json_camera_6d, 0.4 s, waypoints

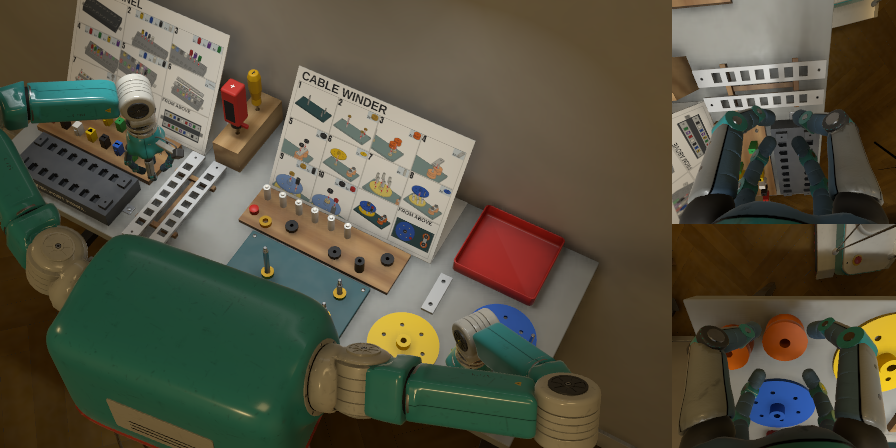R 247 313 1753, 0 58 82, -26 -79 56, 63, tips 0 -38 123, 38 0 123, 0 38 123, -38 0 123. L -384 -117 1893, -1 58 82, 18 80 -57, 28, tips 0 21 123, 21 0 123, 0 -21 123, -21 0 123. Base. Camera 1675, 1 -57 -82
{"right": {"position": [0.247, 0.313, 1.753], "rotation": [-0.966, 0.208, -0.151, -0.257, -0.789, 0.558], "gripper": 0.063, "thumb": [0.000, -0.038, 0.123], "index": [0.038, 0.000, 0.123], "middle": [0.000, 0.038, 0.123], "ring": [-0.038, 0.000, 0.123]}, "left": {"position": [-0.384, -0.117, 1.893], "rotation": [0.983, -0.144, 0.117, 0.185, 0.803, -0.566], "gripper": 0.028, "thumb": [0.000, 0.021, 0.123], "index": [0.021, 0.000, 0.123], "middle": [0.000, -0.021, 0.123], "ring": [-0.021, 0.000, 0.123]}, "base": [0.000, 0.000, 0.000]}

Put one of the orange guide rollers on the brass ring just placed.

{"right": {"position": [0.245, 0.322, 1.769], "rotation": [-0.966, 0.208, -0.151, -0.257, -0.789, 0.558], "gripper": 0.056, "thumb": [0.000, -0.034, 0.123], "index": [0.034, 0.000, 0.123], "middle": [0.000, 0.034, 0.123], "ring": [-0.034, 0.000, 0.123]}, "left": {"position": [-0.384, -0.117, 1.893], "rotation": [0.983, -0.144, 0.117, 0.185, 0.803, -0.566], "gripper": 0.028, "thumb": [0.000, 0.020, 0.123], "index": [0.021, 0.000, 0.123], "middle": [0.000, -0.021, 0.123], "ring": [-0.021, 0.000, 0.123]}, "base": [0.000, 0.000, 0.000]}
